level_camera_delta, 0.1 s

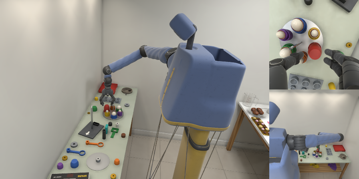R -194 1089 1769, -1 100 0, -100 -1 -8, 65, tips 0 -45 176, 15 43 178, -15 43 178. Base. Camera 1979, 4 46 89, 100 -8 0

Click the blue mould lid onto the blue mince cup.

R512457478500495499501t500499500i500501500m500501500 B500500500
